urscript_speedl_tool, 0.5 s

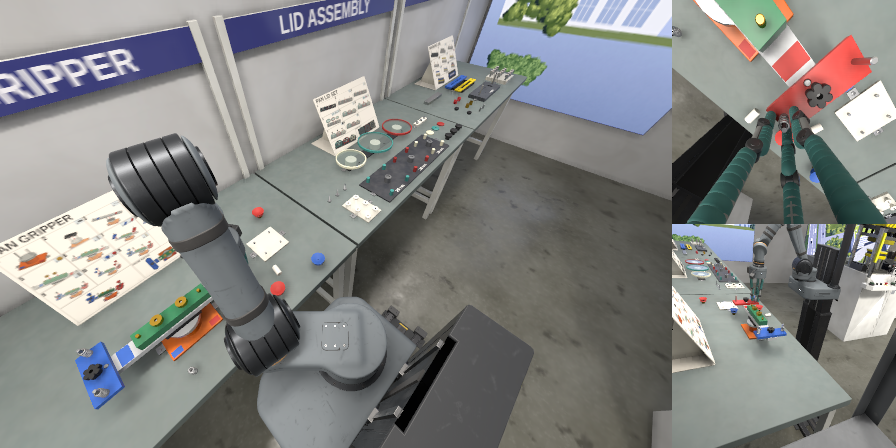R -285 672 342, 0 100 0, -76 0 66, 26. Base. Camera 792, 0 77 64, 100 0 0

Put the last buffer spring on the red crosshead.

speedl(in_tool([0.001, -0.001, -0.040, 0.00, 0.00, 0.00]), a=5)
rq_move(203)
set_base([0.000, 0.000, 0.000])
